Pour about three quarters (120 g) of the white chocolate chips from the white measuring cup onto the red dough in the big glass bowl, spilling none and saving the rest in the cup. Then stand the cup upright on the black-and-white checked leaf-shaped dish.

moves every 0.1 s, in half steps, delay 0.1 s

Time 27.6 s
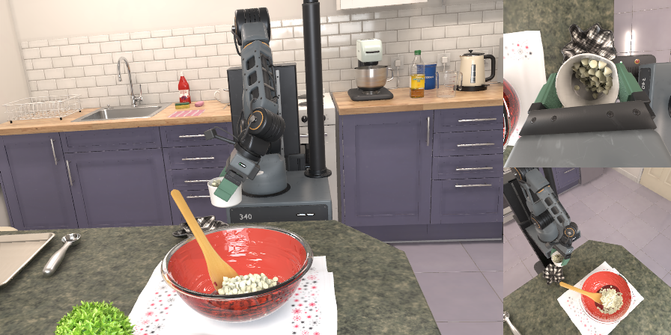C517 R473600527439579499498500600082e500504591

hold
hold
hold
hold
hold
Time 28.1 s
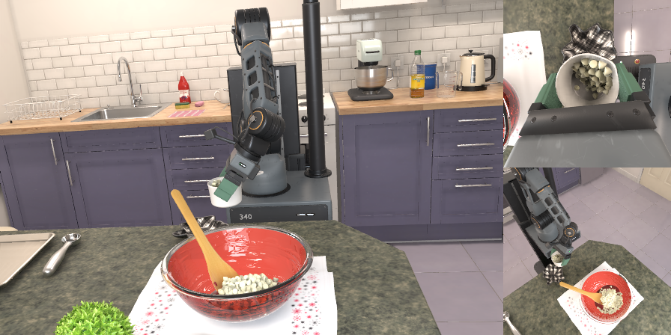C517 R473600527439579499498500600082e500504591

hold
hold
hold
hold
hold
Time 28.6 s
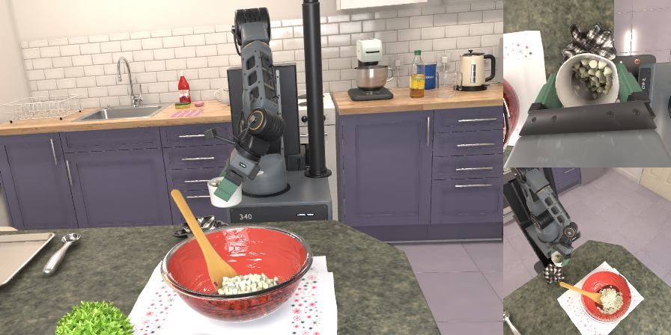C517 R473600527439579499498500600082e500504591

hold
hold
hold
hold
hold
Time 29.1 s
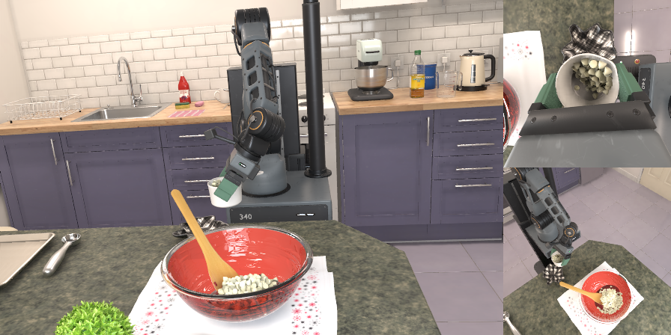C517 R473600527439579499498500600082e500504591

R490502499501500502500
R480504499
R463510498
R451516498
R444524498
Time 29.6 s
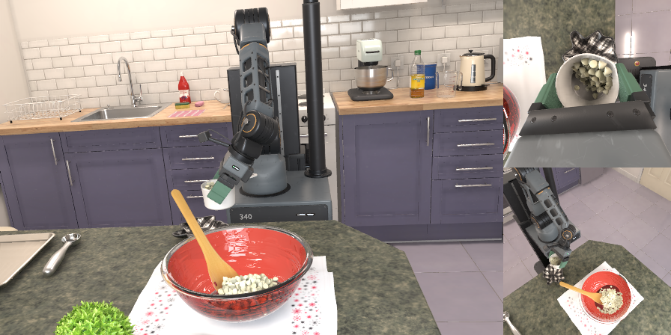C517 R468601526439579499498500600082e500504589

R444528498
R454534499
R466540499
R478540500
R487536499
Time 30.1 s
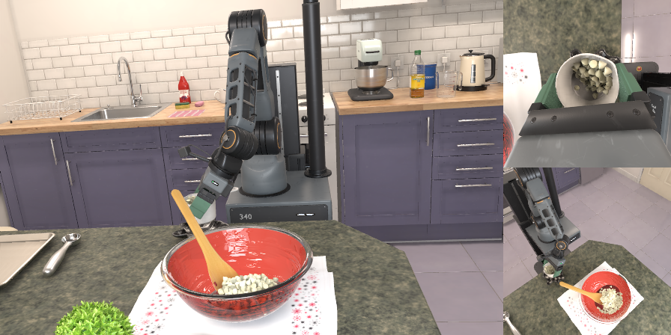C517 R456611526438579499498500600082e497505580

R496530501
R498526501
R500518500
R500512500
hold
